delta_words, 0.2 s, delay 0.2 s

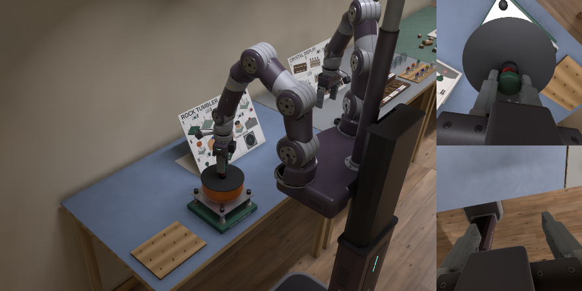R 460 913 1643, 0 100 -1, 70 0 72, 94. L 20 1000 1299, 0 100 -1, -31 -1 -95, 34. Base. Camera 1219, 0 57 82, 100 0 0

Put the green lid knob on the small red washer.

R right 0 L right 0 tipaway 0 open 15 B500500500
